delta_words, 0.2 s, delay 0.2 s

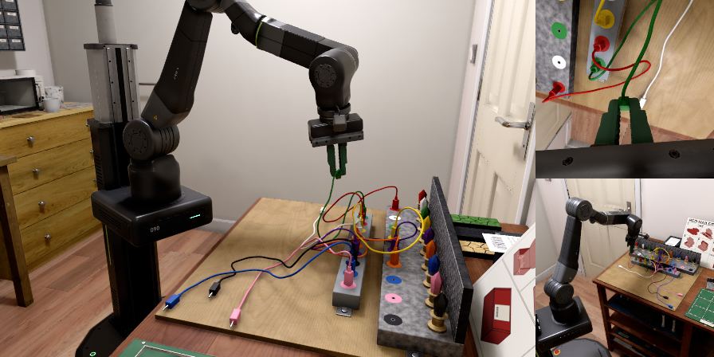R 159 258 891, 14 98 17, -99 15 -5, 11. Camera 407, 0 30 95, 100 0 0

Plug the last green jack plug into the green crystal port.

R right 42 up 12 near 42 tipnear 17 ccw 6 tipright 2 close 11
